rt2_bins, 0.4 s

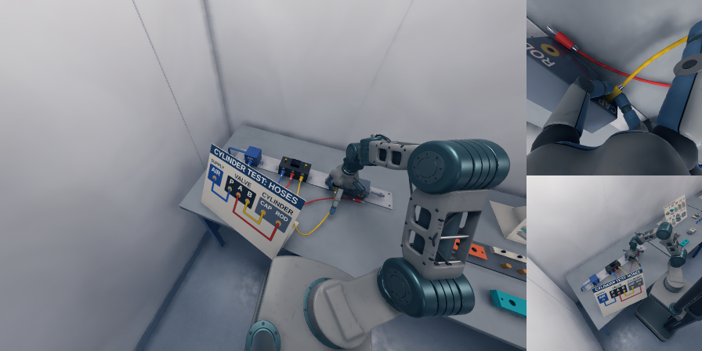R 531 -10 851, 8 -1 -100, 9 100 -1, 10, tips 0 -14 157, 126 0 136, 0 15 157, -127 0 135. Base. Camera 11 185 1544, 57 18 -80, 30 -96 0

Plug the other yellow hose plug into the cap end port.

0 128 128 128 128 128 128 229 128 124 129 127 128 129 128 130 128 128 128 128 128 128 128
